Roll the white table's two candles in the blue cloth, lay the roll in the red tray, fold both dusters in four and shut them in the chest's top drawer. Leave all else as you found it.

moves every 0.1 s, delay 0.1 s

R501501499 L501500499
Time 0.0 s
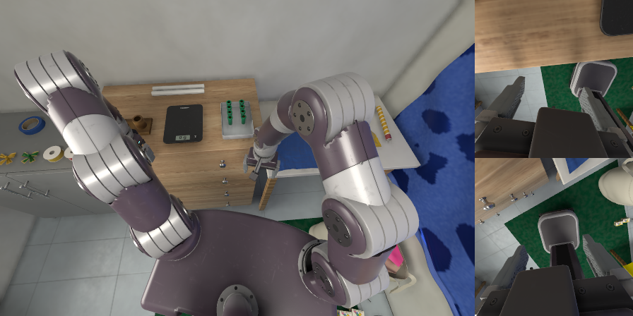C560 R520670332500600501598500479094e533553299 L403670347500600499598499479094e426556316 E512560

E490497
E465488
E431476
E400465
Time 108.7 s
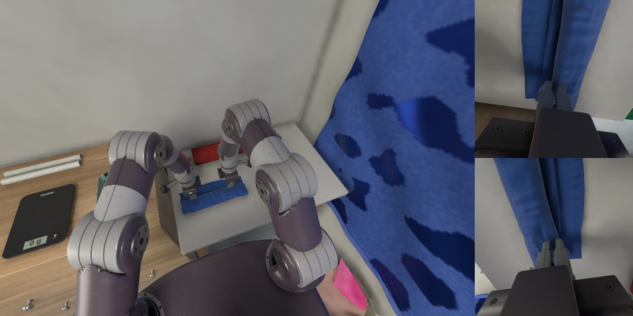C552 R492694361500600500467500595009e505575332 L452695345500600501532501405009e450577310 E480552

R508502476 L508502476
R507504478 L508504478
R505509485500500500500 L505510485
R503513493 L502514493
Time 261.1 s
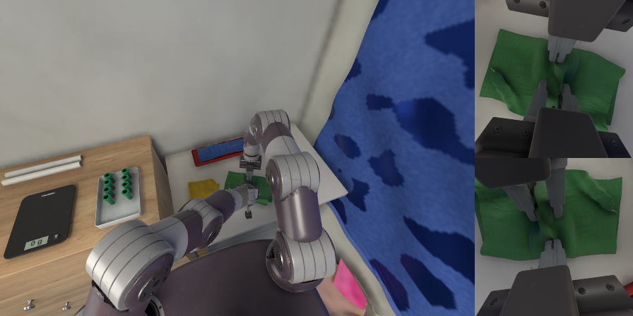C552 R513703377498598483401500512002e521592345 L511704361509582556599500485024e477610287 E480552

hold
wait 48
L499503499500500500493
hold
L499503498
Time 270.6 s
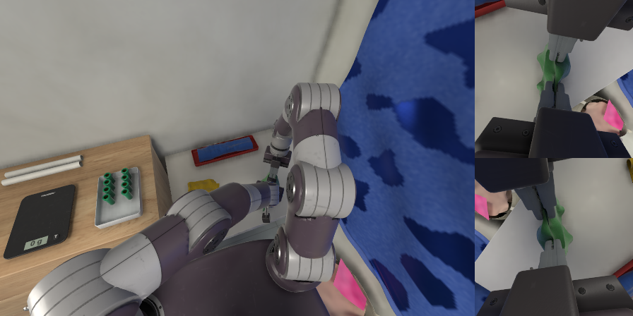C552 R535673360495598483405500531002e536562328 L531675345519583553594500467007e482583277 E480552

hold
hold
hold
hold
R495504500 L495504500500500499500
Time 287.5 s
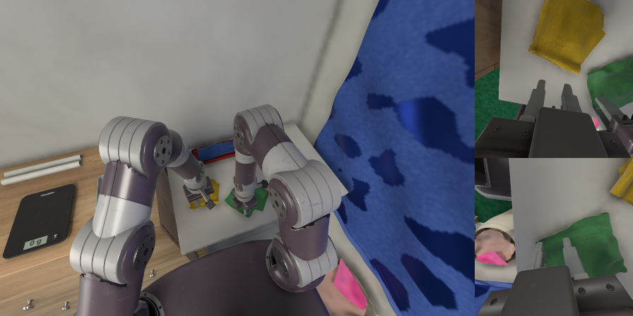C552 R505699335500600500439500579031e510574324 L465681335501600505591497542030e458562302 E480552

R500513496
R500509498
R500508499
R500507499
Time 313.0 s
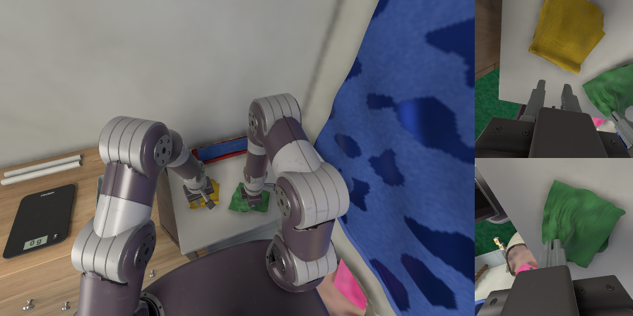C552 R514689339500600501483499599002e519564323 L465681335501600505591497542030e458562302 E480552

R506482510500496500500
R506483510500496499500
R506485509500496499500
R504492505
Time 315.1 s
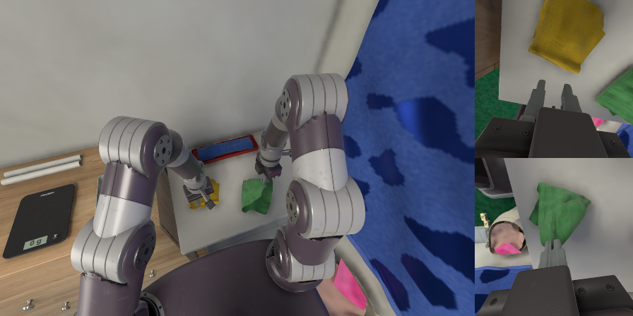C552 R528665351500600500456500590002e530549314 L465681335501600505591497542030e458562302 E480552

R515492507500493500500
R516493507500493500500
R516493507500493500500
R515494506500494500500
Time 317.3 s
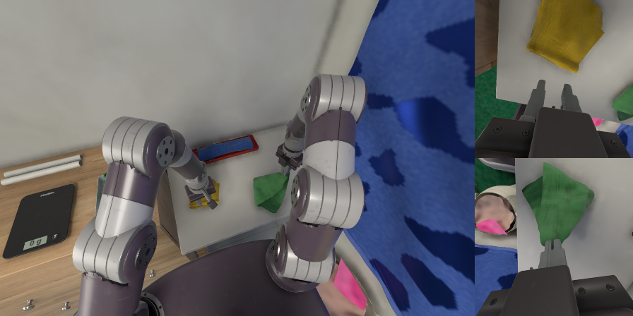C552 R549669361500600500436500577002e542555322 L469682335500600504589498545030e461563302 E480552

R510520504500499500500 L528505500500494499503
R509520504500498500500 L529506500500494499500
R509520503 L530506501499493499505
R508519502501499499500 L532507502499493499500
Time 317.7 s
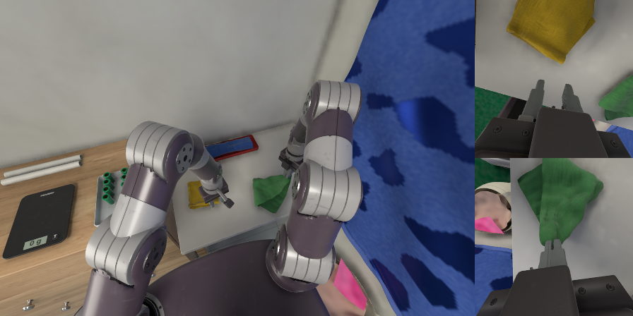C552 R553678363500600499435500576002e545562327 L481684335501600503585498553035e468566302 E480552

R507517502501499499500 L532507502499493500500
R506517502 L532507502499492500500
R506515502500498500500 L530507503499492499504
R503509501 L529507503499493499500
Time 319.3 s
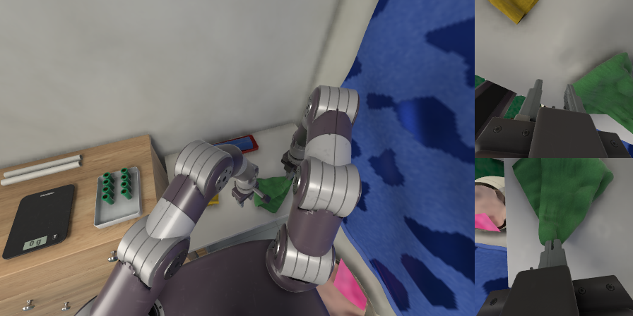C552 R555681364500600501434500575002e546565329 L506690338501600504576497564039e483577301 E480552

R495478497499501500500 L496499499506512499500
R494478497499501500500 L496500499506512499500
R493477497500501500500 L496500498506512498500
R492476496500501500500 L496500497507512498500
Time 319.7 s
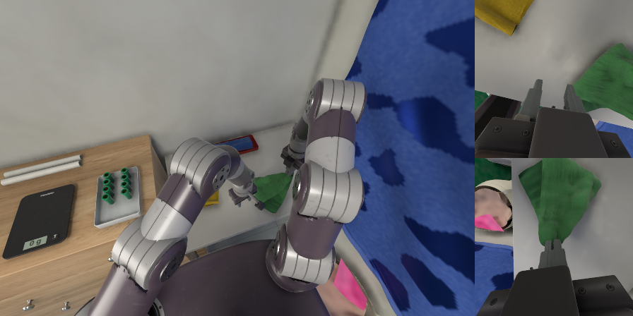C552 R553671364501600500435500576002e544558324 L504690338504599512587490549039e482574300 E480552

R490476496501502500500 L496499498507513498500
R489476496502502500500 L496499498507514499500
R487475496503502500500 L496500498508514499500
R486476495504502500500 L497500498508514498500
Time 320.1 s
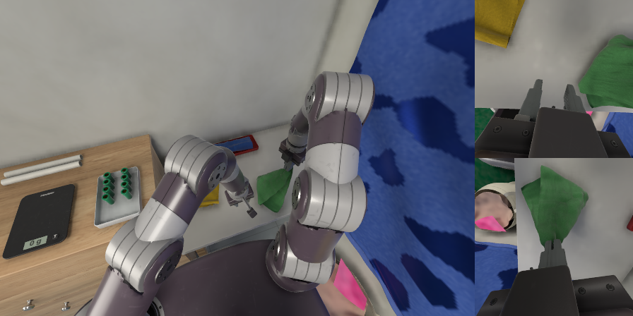C552 R548659362501600503438498578002e540549315 L503689338511597522595483527039e480571299 E480552

R486478495503502500500 L497499498507514499500
R487481495503502500500 L497500498507512501500
R488481495503502500500 L497501497508512502500
R488479495503502500500 L496501495509513503500
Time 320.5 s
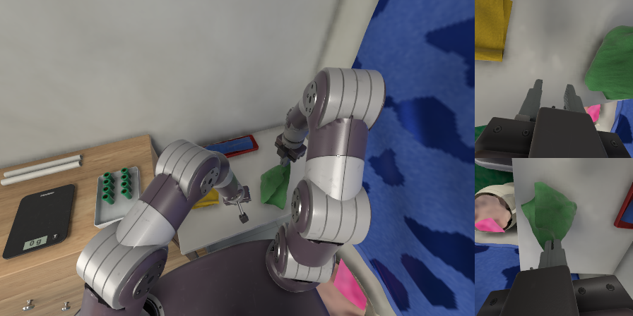C552 R543651361501600508440494580002e537545309 L502688338516595528598481509039e478572296 E480552

R488478495504502500500 L495502494509513503500
R489478497504501500500 L496502496509513503500
R491479497504501501500 L496503497508513503500
R492479498505501501500 L496502497508513503500
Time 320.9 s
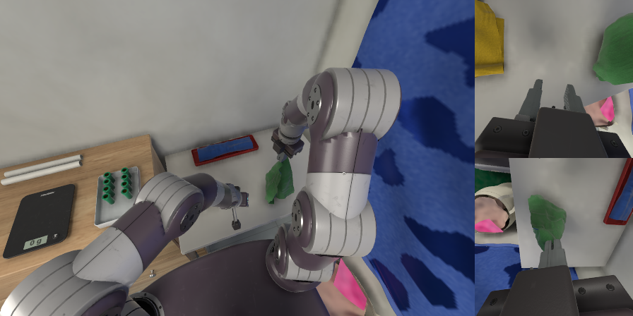C552 R538640360501599514442489581002e534539298 L501688338519590538598486484039e469580282 E480552

R493481498505500500500 L497502497507512503500
R493481497504500500500 L498502497507511502500
R494485498503501500500 L498501498507510502500
R497493498 L499501499505508502500
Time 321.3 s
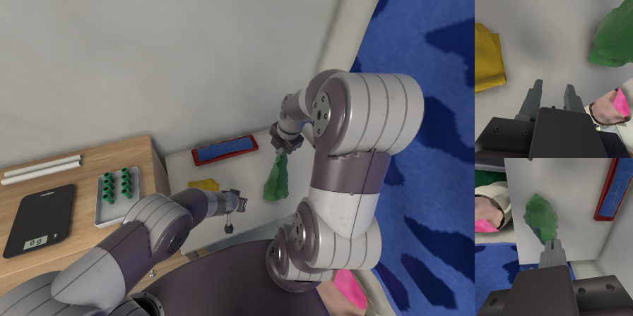C552 R536632359501598520443484581002e533537291 L500689337523587544594492467039e465585275 E480552

R499499499 L499501499503505501500
hold
Le502497502
hold
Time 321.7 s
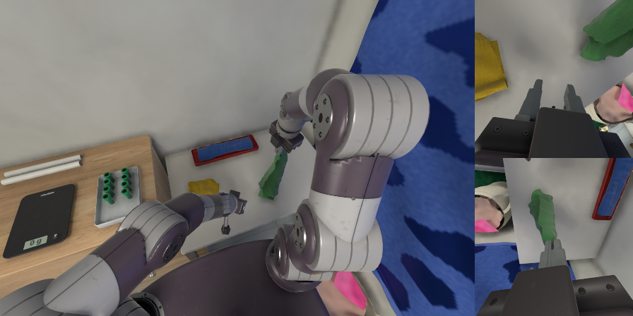C552 R536632359501598521443484581002e533537290 L500689337524586545592494462039e464585274 E480552

Le501498501
Le500498501
Le500498501
L499501499502503501500
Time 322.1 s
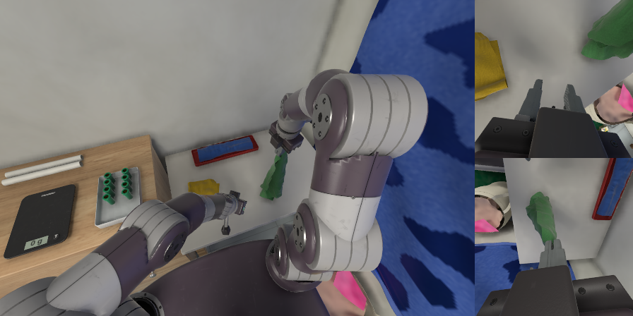C552 R536632359501598521443484581002e533537291 L500689337524586545592494462039e464586274 E480552

L499501499504507502500
Re500502497 L499501499504506501500e500497501
L499501498503503500500
hold
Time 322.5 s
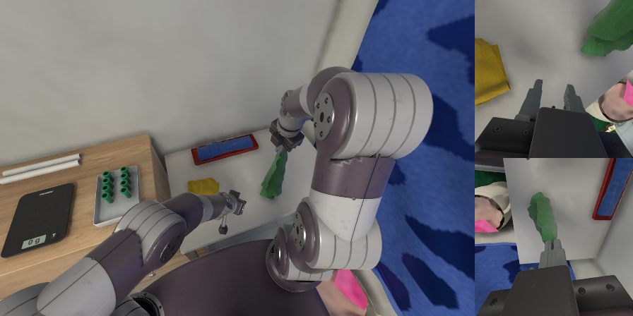C552 R536630359501598521443484581002e533536290 L499687337524585547590498457039e464584274 E480552

hold
hold
hold
hold
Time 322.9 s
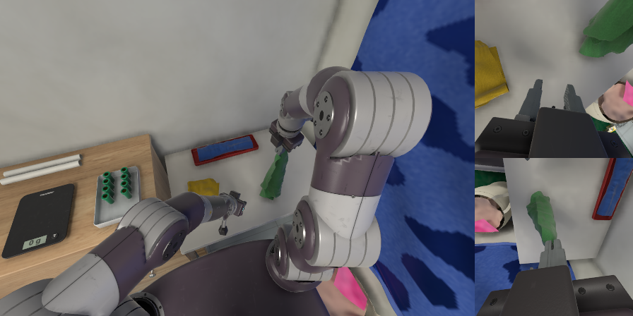C552 R536631359501598521443484581002e533536290 L500688337526584547589498455039e464584274 E480552

hold
hold
hold
L499501499
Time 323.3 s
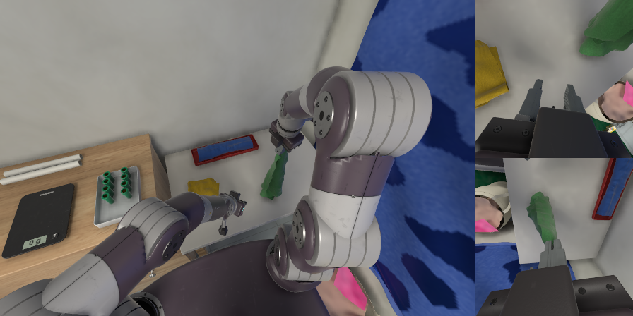C552 R536631359501598521443484581002e533536290 L500688337526584547589498455039e464584274 E480552

hold
hold
hold
hold
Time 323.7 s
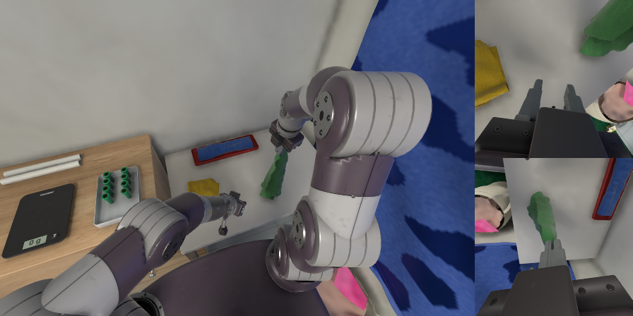C552 R536631359501598521443484581002e533536290 L500688337526584547589498455039e464584274 E480552

hold
hold
hold
hold
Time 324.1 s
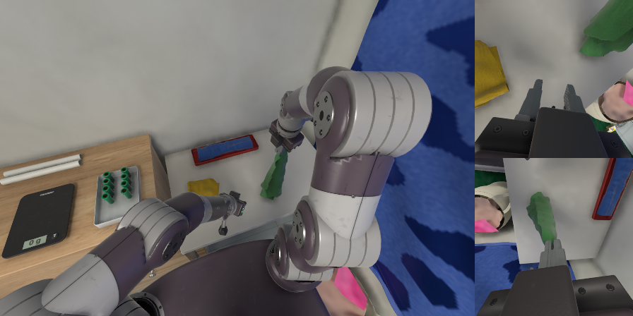C552 R536631359501598521443484581002e533536290 L500688337526584547589498455039e464584274 E480552

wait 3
R498502500500503501500
R496503501500507502500
R495504502500509502500
R494504502500509502500
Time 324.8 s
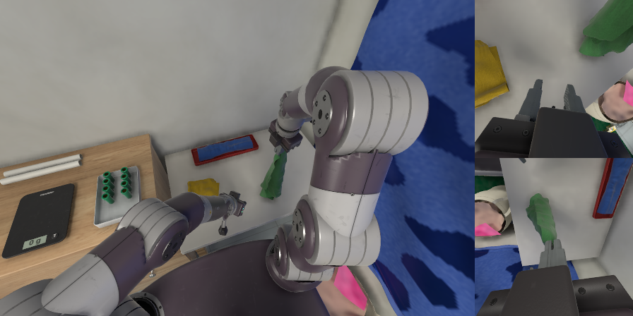C552 R534632360501598520451483585002e533536292 L500688337526584547589498455039e464584274 E480552

R493505502500510503500
R493505502500510503500
R492506501500510503500
R491507501500511503500
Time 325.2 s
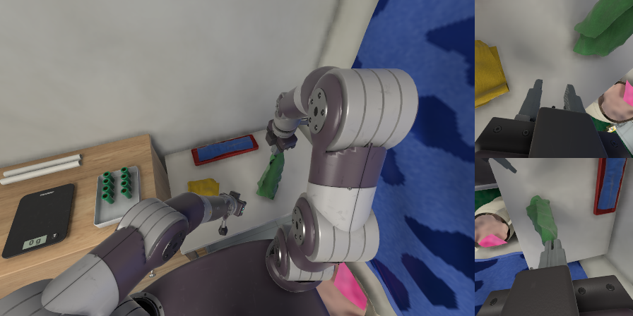C552 R532634361500598520464482592002e532537294 L500688337526584547589498455039e464584274 E480552

R490507501499511502500
R489508501499510502500
R488510501499508502500
R487510501500508503500
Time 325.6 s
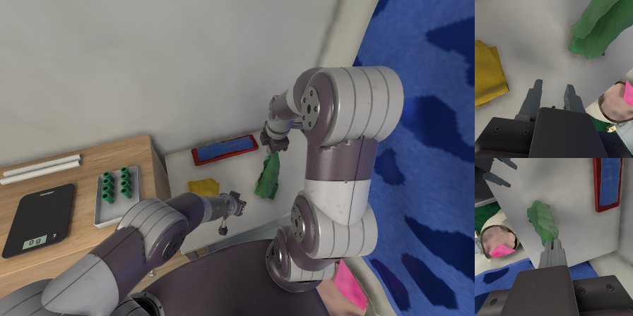C552 R527638362499598518479482596002e531538298 L500688337526584547589498455039e464584274 E480552

R487510500500509503500
R487509499499508502500
R487508499499506502500
R488507500500505502500
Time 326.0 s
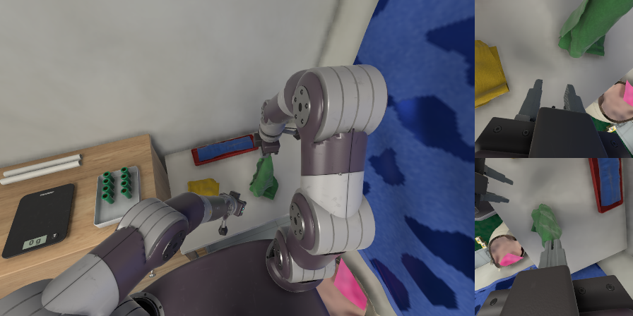C552 R522641362498599517490483598002e529540301 L500688337526584547589498455039e464584274 E480552

R489506500500504501500
R489505499500503501500
R489505499500503501500
R490505498500503501500
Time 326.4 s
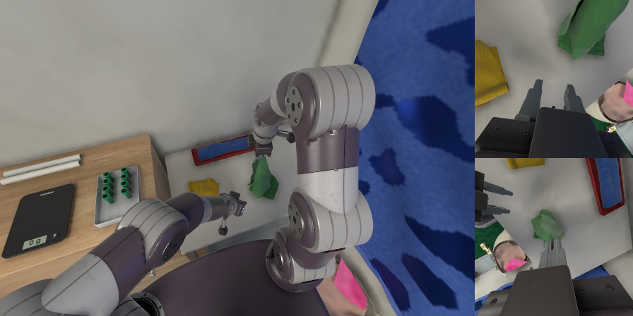C552 R517644363497599517496483598002e527541302 L500688337526584547589498455039e464584274 E480552

R494503498
hold
hold
hold
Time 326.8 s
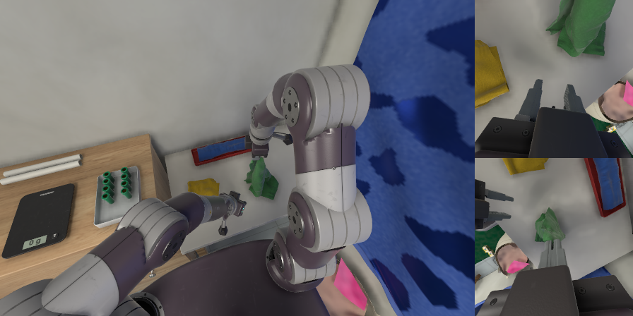C552 R516644362497599517497483599002e527541303 L500688337526584547589498455039e464584274 E480552

hold
hold
hold
hold
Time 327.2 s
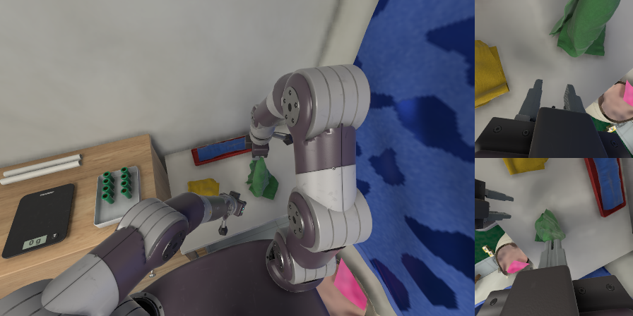C552 R516644362497599517497483599002e527541303 L500688337526584547589498455039e464584274 E480552

hold
hold
hold
hold
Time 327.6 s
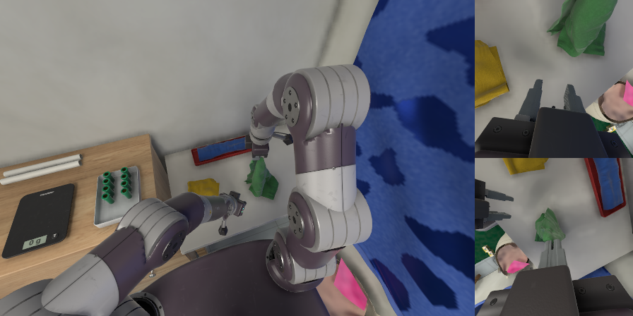C552 R516644362497599517497483599002e527541303 L500688337526584547589498455039e464584274 E480552

hold
hold
hold
hold
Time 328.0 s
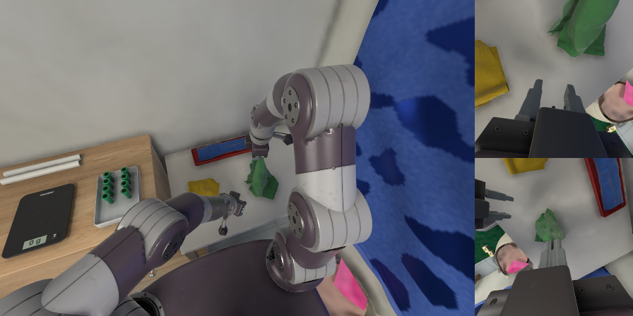C552 R516644362497599517497483599002e527541303 L500688337526584547589498455039e464584274 E480552

hold
R499495499501500500500
R498490499502500501500
R498488498503500501500
R498488498
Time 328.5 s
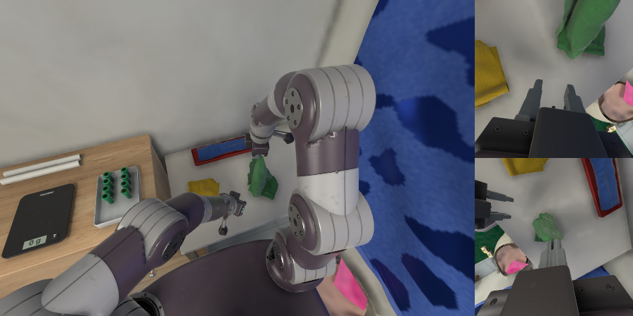C552 R516641362496598519497481598002e527540301 L500688337526584547589498455039e464584274 E480552

R498487499502500500500
R498487499502500500500
R498488499502501501500
R498489499502501501500
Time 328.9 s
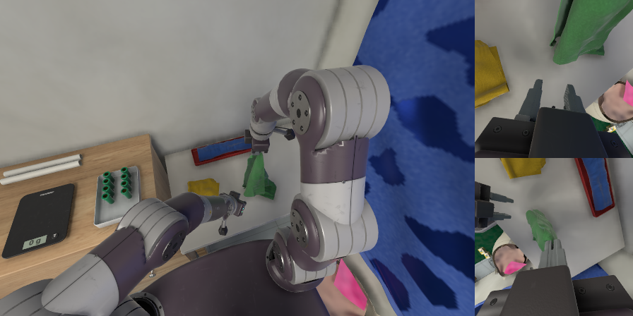C552 R515635362496597522497478597002e528538295 L500688337526584547589498455039e464584274 E480552

R499494498502500500500
hold
R500500499
hold
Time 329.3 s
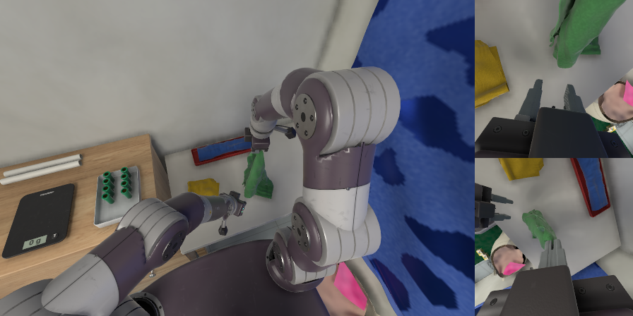C552 R515633362496597524497476597002e528537294 L500688337526584547589498455039e464584274 E480552

hold
hold
hold
L498501499
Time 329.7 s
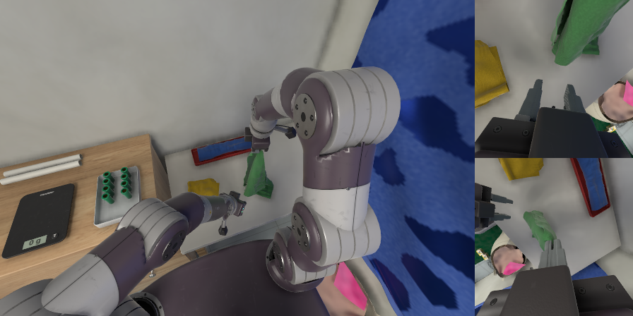C552 R515633362496597524497476597002e528537294 L500688337526584547589498455039e464584274 E480552

L496503498499500501500
L492506497497501503500
L488509495495502505500
L485510492493504505500
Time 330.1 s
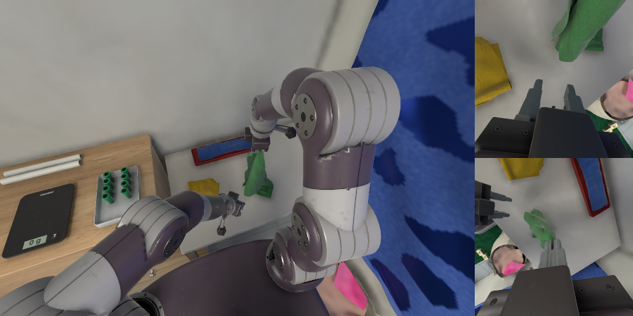C552 R515633362496597524497476597002e528537294 L498690336524586544589499455039e464584275 E480552

L484512489490506505500e494501505
Re500498501 L484512487489507504500e497496514
L487512484488509502500e498495517
Re501502498 L491510483488510498500e495496516
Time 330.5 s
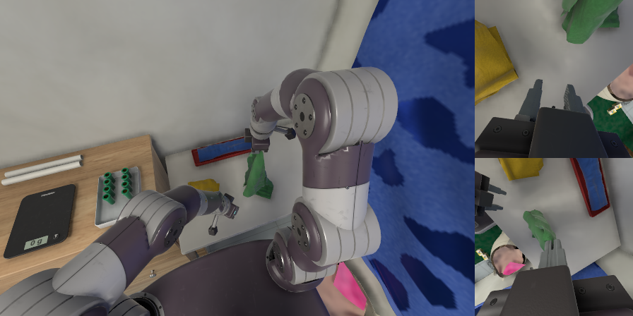C552 R515635362496597524497476597002e528538294 L491696331522594527584496445039e462584280 E480552

L497505485489512494500e493497516
Re500501499 L503501489492513490500e492497517
R499500499e500501499 L508495495496513486500e491496518
L511491502501512483500e490498517
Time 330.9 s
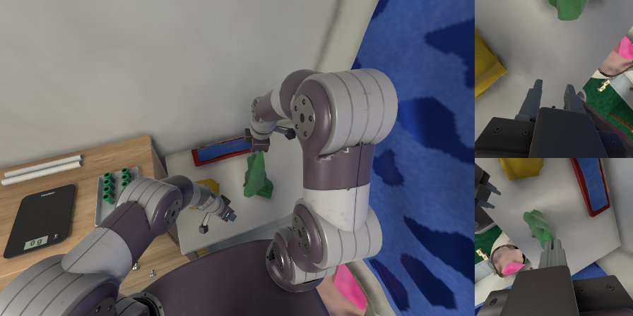C552 R515634362496597524497476597002e528538294 L492696326538592510571478433039e459583288 E480552

Re500498500 L512487511506510481500e488499516
Re500500500 L510484520511508482500e488499515
Re500502498 L506481527516506483500e487500514
Re500502498 L501479532520503485500e487499512
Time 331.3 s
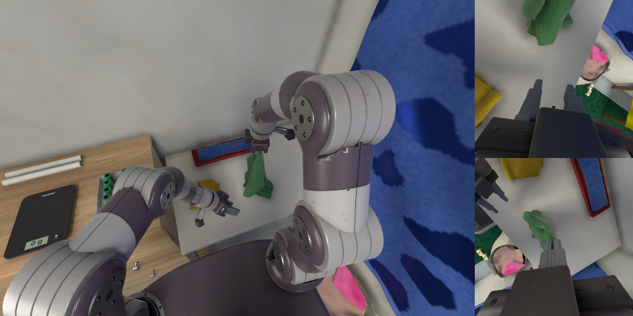C552 R515635362496597524497476597002e528538294 L496691333559579514557471423039e456584293 E480552

Re500502498 L497480533521500488500e488500511
L493481533521499491500e489500509
Re500500500 L490483530520498495500e490500507
Re500501499 L489487525517497497500e492500506
